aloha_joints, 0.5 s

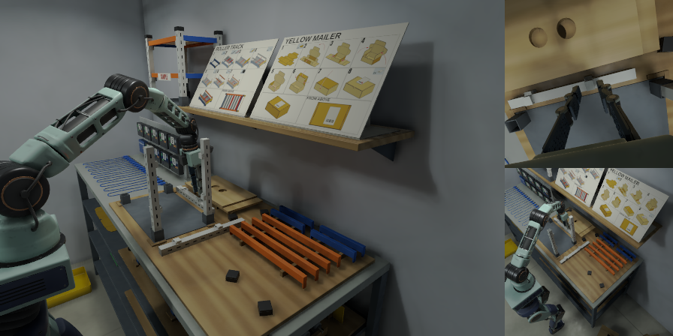R joints -20 55 16 67 -21 54 -139, 622 301 91, 14 0 -99, -1 -100 0, 36. Torso joints 407. Base. Camera 70 -777 568, 59 75 -30, 79 -62 1
[-0.343, 0.956, 0.287, 1.166, -0.372, 0.946, -2.432, 0.26, 0.407, 0.000, 0.000, 0.000]

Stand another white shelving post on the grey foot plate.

[-0.328, 1.048, 0.312, 1.044, -0.345, 1.039, -2.482, 0.26, 0.407, 0.000, 0.000, 0.000]
